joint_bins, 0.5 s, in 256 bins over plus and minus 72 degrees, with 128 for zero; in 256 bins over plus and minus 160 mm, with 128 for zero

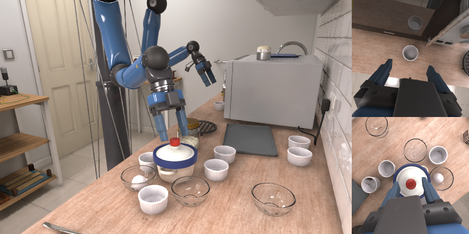R joints 33 19 93 1 -88 -3, 546 -511 133, 35 -20 -91, -50 -87 0, 60. L joints 6 -19 137 3 -87 -5, 405 235 150, 50 0 -86, 0 -100 0, 94. Torso joints 830. Base. Camera 833 -1075 391, -43 85 -31, 90 44 -2

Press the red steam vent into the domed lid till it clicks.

134 140 137 130 106 123 249 128 128 128 128 128 128 255 128 128 128 128
